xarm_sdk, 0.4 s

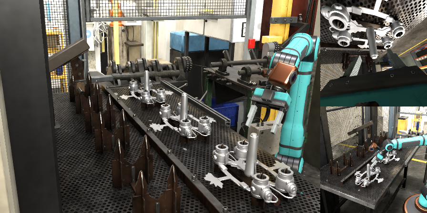R 145 626 1071, 17 58 -79, -96 29 0, 75. Camera 33 1710 1480, 37 -87 -31, -92 -40 1
arm.set_servo_cartesian([145.4, 626.4, 1070.9, 179.8, 37.6, -106.9])
arm.set_gripper_position(577)

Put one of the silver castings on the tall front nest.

arm.set_servo_cartesian([153.9, 651.8, 1030.2, 179.8, 37.5, -106.9])
